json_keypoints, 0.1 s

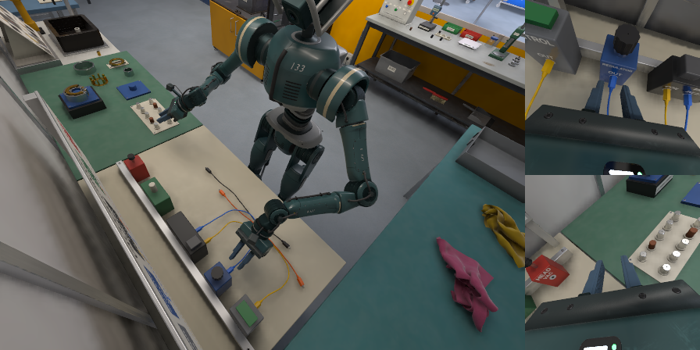R 447 -374 142, 63 -53 -57, -65 -76 -1, 30. L 568 326 92, 71 2 -71, 3 -100 0, 31. Base. Camera 727 505 855, -47 -40 -79, -74 67 10
{"right": {"points": [370.5, -310.7, 209.8, 462.9, -354.5, 142.0, 430.3, -393.1, 141.4]}, "left": {"points": [482.6, 323.2, 176.4, 568.3, 300.7, 91.6, 566.8, 351.2, 91.8]}, "base": [0.0, 0.0, 0.000]}

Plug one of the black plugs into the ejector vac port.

{"right": {"points": [370.5, -310.9, 210.1, 462.9, -354.7, 142.4, 430.3, -393.2, 141.7]}, "left": {"points": [462.0, 314.2, 182.8, 550.3, 303.6, 98.4, 542.3, 353.5, 98.9]}, "base": [0.1, 0.1, 0.000]}
